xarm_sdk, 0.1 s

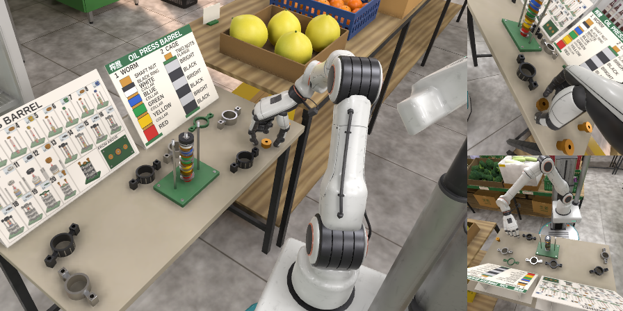R 382 -446 23, 0 0 -100, 94 35 0, 30, tips 21 31 177, 21 102 178, 9 62 105, -14 57 94, -30 56 84. Base. Camera 73 635 959, 27 -69 -67, -91 -41 6
arm.set_servo_cartesian([382.0, -446.2, 22.6, -179.9, -0.3, 110.8])
arm.set_gripper_position(186)
arm.move_thumb(21.3, 30.5, 176.7)
arm.move_index(21.4, 101.8, 178.2)
arm.move_middle(9.2, 61.6, 105.4)
arm.move_ring(-13.9, 57.1, 93.9)
arm.move_little(-30.3, 55.7, 84.4)
base.move(0.0, 0.0, 0.0)

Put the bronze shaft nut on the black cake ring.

arm.set_servo_cartesian([381.4, -446.2, 23.2, -179.9, -0.1, 110.8])
arm.set_gripper_position(167)
arm.move_thumb(21.3, 33.5, 176.7)
arm.move_index(21.4, 98.8, 178.2)
arm.move_middle(9.1, 62.4, 104.8)
arm.move_ring(-14.0, 57.2, 93.4)
arm.move_little(-29.8, 55.8, 83.9)
base.move(0.2, 0.0, 0.0)
